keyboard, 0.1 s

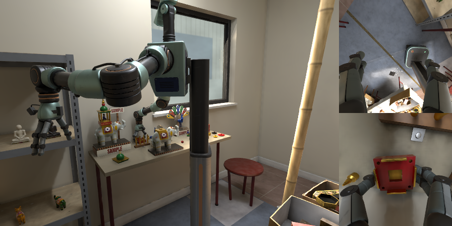R -280 528 1636, 0 100 0, -71 0 -71, 74, tips 0 -46 146, 12 45 147, -12 45 147. L -412 212 637, -1 100 1, 14 0 99, 126, tips 0 75 145, 12 -74 147, -12 -74 147. Base. Camera 550, 0 17 98, 100 2 0

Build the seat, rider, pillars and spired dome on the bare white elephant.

R> r4 w1 x15 thumb 0 -1 0 middle 0 1 0
